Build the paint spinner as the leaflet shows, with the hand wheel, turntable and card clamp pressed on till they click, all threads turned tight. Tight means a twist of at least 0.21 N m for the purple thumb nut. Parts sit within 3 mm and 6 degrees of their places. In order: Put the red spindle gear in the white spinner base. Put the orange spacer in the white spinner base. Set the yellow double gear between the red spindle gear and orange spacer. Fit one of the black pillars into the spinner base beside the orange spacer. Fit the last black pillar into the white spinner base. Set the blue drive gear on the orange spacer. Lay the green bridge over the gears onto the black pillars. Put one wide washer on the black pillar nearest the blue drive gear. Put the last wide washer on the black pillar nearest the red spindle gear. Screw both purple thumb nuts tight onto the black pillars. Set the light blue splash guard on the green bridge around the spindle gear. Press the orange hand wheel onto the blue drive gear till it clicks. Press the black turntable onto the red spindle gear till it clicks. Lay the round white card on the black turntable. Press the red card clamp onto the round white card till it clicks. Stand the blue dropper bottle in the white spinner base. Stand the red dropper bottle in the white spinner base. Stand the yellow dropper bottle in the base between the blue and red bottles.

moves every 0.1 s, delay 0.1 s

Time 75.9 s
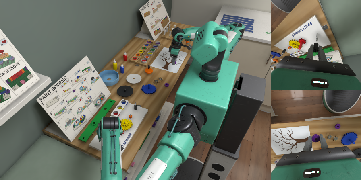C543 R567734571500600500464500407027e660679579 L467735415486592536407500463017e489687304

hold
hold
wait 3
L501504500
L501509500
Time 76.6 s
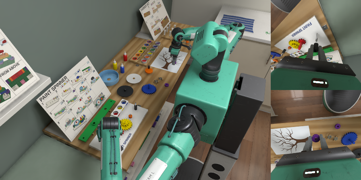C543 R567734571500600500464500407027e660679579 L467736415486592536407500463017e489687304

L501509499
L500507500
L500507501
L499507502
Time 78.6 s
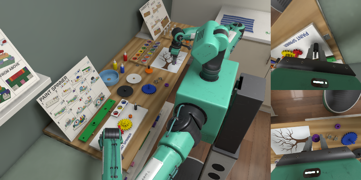C543 R567734571500600500464500407027e660679579 L466755415486592536407500463017e488691305

hold
hold
hold
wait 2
L500487500
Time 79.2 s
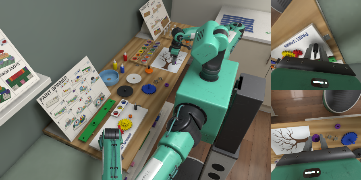C543 R567734571500600500464500407027e660679579 L467755415486592536407500464027e488691305

L500474500
L501464499
L501460499
L501467500
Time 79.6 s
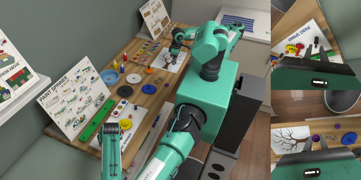C543 R567734571500600500464500407027e660679579 L466743415486592536407500464027e489688304

L501478500
L501489500
L501496499
hold
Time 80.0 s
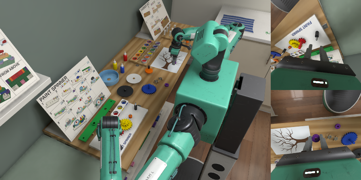C543 R567734571500600500464500407027e660679579 L466735415486592536407500464027e489686304

hold
hold
B500493500
B500481500
B500468500
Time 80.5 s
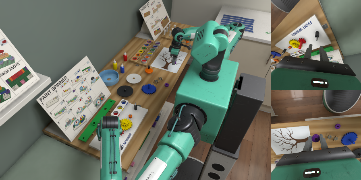C543 R567733572500600500464500407027e660679580 L467735416486592536407500464027e489686305

R503502505 B500457499
B500448499
B500442499
B500439499
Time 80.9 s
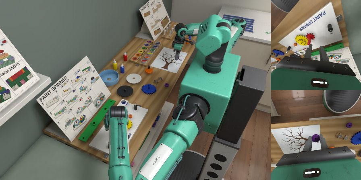C543 R575734588500600500464500407027e669679596 L475735433486592536407500464027e497686322

B500440499
B500442499
B500449499
B500458500
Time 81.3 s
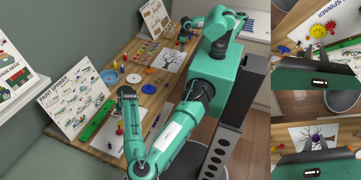C543 R587734613499600500464499407027e680679620 L486735457486592536406500465027e508686345

B500470500
B500481500
hold
hold
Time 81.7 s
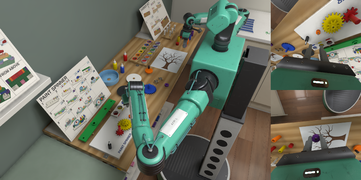C543 R594734626499600499464499407027e686679633 L493735470486592536406500465027e515686358

R500498498501500500500
hold
hold
hold
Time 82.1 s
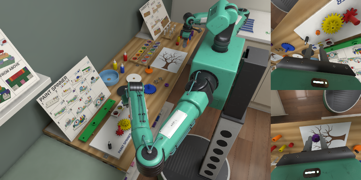C543 R593733625500600500464500407027e687679633 L492735469486592536406500465027e514686358

hold
hold
L505499508499498499504
L511499520497495498500
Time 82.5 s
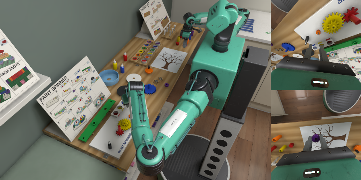C543 R593734625499600500464500407027e687679633 L493735470486592536406500465027e514686358

L515500531496493497500
L518500539495491497500
L521500543494490496500
L522500544494490496500
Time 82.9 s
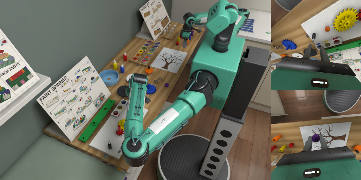C543 R593734625500600500464500407027e687679633 L498735483487595529411501455031e498695375

L522499543494490496500e464513577
L523499543494490496500e471508576
L523500543494490496500
L522500543494490496500e484497573
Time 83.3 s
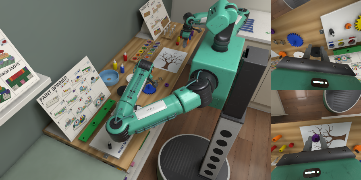C543 R593734625500600500464500407027e687679633 L508735503489598518419502441031e481702409

L522500543494490495500e489488569
L522501542494490495500e493484562
L520506536494490496500e498485554
L516510529495490496500e502494542
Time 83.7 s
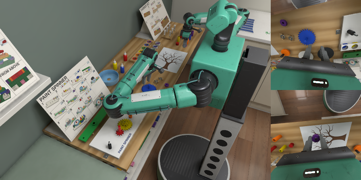C543 R593734626500600500464500407027e687679633 L517736523494600507429500429031e476698440

L511512519497493496500
L506512509499496497500
L503510503500497498500
L502507501500498499500
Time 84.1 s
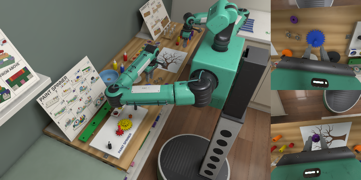C543 R593734626499600500464500407027e687679633 L522741533499600500438499422031e477699453

L501504500
L501503499
L500501498500500500500
hold
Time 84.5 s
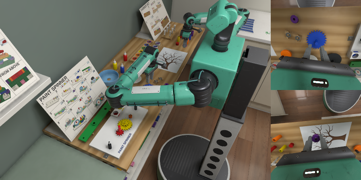C543 R593734626499600500464500407027e687679633 L523744533500600500439499421031e477700454

hold
hold
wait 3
L501510498
L501520497
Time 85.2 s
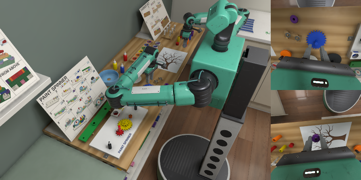C543 R593734626499600500464500407027e687679633 L522744533500600500439499421031e477700453

L501525497
L500524498
L500520498
L501514499
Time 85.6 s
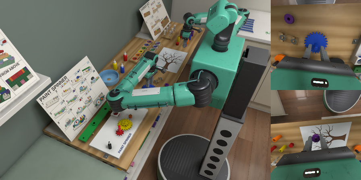C543 R593734626499600500464500407027e687679633 L522754533500600499439499421031e478706452

L501506499
hold
hold
L500500499500500500469
hold
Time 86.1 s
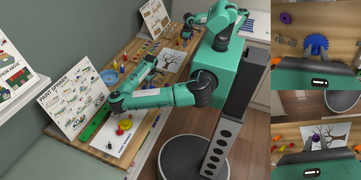C543 R593734626499600500464500407027e687679633 L523758533500600499439499421031e479708451

hold
L501499498
hold
hold
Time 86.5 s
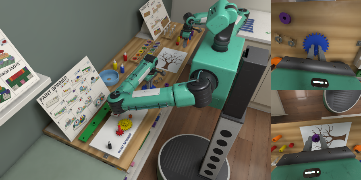C543 R593734626499600500464500407027e687679633 L522758533500600499439499421013e479708451

hold
hold
L500486499
L500472498
L499460495
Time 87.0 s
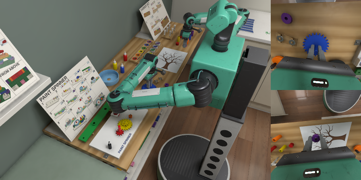C543 R593734626499600500464500407027e687679633 L522754532500600499439499421013e479707451

L496452489e493472496
L491454478500499500500e491469481
L485461467e491462466
L481476457500499500500e495471453
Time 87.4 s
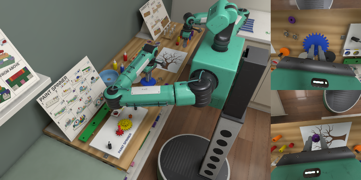C543 R593734626499600500464500407027e687679633 L519735526499600500440500420013e476696448

L479488451500498500500e500485444
L477496449
L476499449499499500500
L477500449499498500500
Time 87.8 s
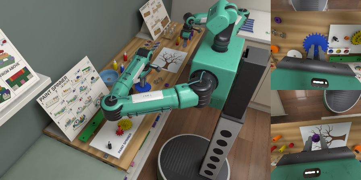C543 R593734625499600500464500407027e687679633 L510730505500600500441500419013e475688423

L478500448
L477500449500499500500
L477502450500498500500
L479508454499498500500
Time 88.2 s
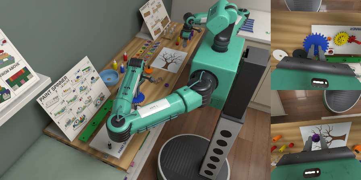C543 R593734625499600500464500407027e687679632 L499730482500600500443500418013e484687395

L483514460499498500500e527498460
L489517473e520499471
L494517486
L498513494
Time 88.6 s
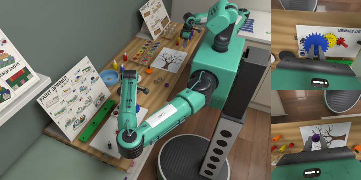C543 R593733625499600500464500407027e687679633 L493737467500600499445500416013e496687376

L499509498
L500506499
L501503499
hold
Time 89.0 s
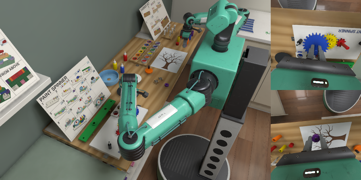C543 R593734625500600500464500407027e687679633 L492741467500600499445499416013e497688375

L501500499
L501500500500499500500
hold
hold
hold
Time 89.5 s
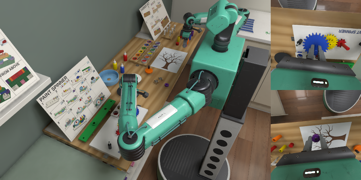C543 R593734625499600500464500407027e687679633 L492742467500600499446499416013e497688375

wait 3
L501504500
L502508501
L502508501
L501506500
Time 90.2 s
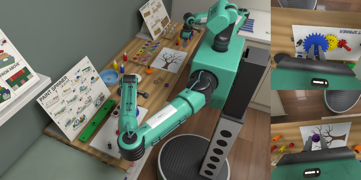C543 R593734625499600500464500407027e687679633 L493744467500600499446499416013e497689375

L500506500
L498506500
L499506500
L501505500
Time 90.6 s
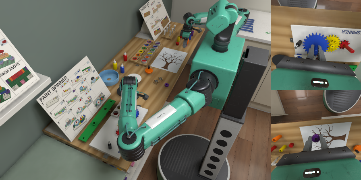C543 R593734625499600500464500407027e687679633 L492747468500600499446499416013e497690376

hold
hold
hold
L501501499
L501503499
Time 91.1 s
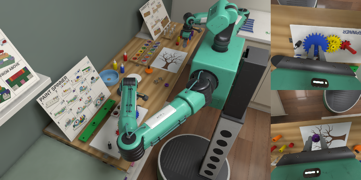C543 R593734625499600500464500407027e687679633 L492748468500600499446499416013e497691376

L500504499
L500503499
L501502499
hold
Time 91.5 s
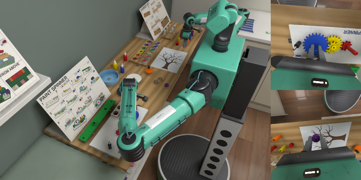C543 R593734625499600500464500407027e687679633 L492750468500600499446499416013e497691376

hold
L501500499500500500510
hold
hold
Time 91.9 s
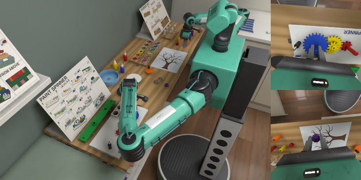C543 R593734625499600500464500407027e687679633 L492750468500600499446499416019e497692376

hold
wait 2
L501487499
L500475499
L493470499
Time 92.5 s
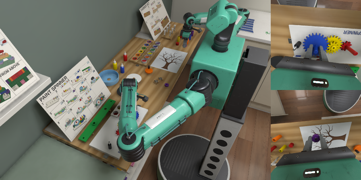C543 R593734625500600500464500407027e687679633 L492748468500600499446499416023e497691376

L487470499500501500500
L486479499500507500500
L487490498500513500540
L487495498500516500540e499495500
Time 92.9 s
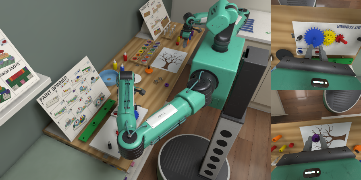C543 R593734625499600500464500407027e687679633 L488737467500600499442499419023e496687376

L486496498500518500527
L486497498500518500500
L485498499500518500500
L483499499500518501500
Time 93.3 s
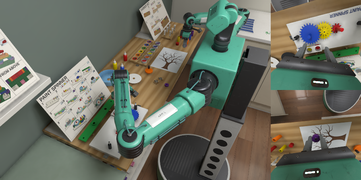C543 R593734625499600500464500407027e687679633 L481735467501600499423500436065e496686376

L482499498500517501500
L481499498500518500500
L480499498500518500500
L480499498500517500500
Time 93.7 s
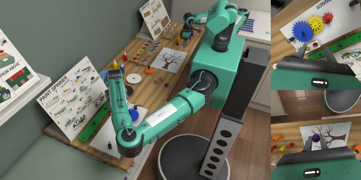C543 R593734625499600500464500407027e687679633 L473735466500600499408500460065e495686377

L480499498500518500500
L480499498501518501500
L480499498501518501500
L481500498500518501500
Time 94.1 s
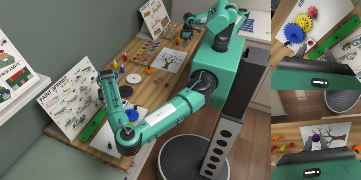C543 R593734625500600500464500407027e687679633 L464735466501600499401501487065e494687379

L480500498500518500500e495498507
L480499498500517500500e495497507
L480499498500517501500e495497507
L482499498500516501500e496498505
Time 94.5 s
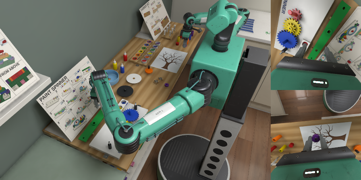C543 R593734625499600500464500407027e687678633 L455735465501600499401501515065e492686381

L485498498500515501500e496501506
L488499499500512500500
L492500499500508500500
L495500499500505500500
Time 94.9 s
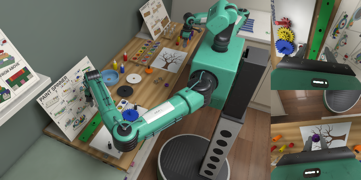C543 R593734625499600500464500407027e687679633 L447735464501600499407501537065e491686383

L497499499500503501500
hold
hold
L501499499
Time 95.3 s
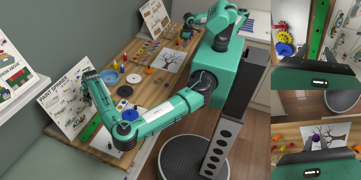C543 R593734625499600500464500407027e687679633 L445735464500600499409500541065e490686384

hold
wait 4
L501511499
L501524499
L500533499
